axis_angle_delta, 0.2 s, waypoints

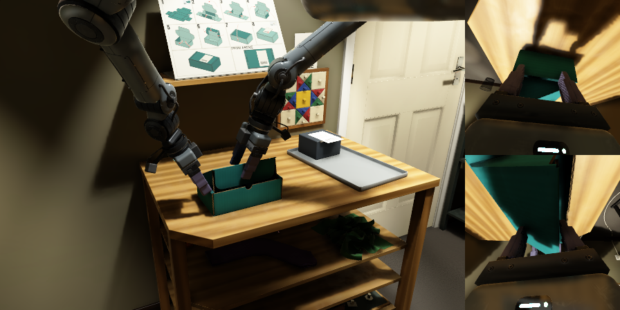R 545 16 908, 16 35 -92, -98 -3 -19, 66. L 553 135 878, 1 -43 -90, 100 3 0, 70. Base. Camera -293 367 1308, 87 -34 -37, -37 -93 -3

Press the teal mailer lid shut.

right position: -0.2 -0.1 -0.3; rotation: -0.16 0.99 -0.02 0.8; gripper: 6.5
left position: -0.2 0.0 -0.7; rotation: 0.93 0.32 0.17 0.8; gripper: 7.0
base: 0.0 0.0 0.0
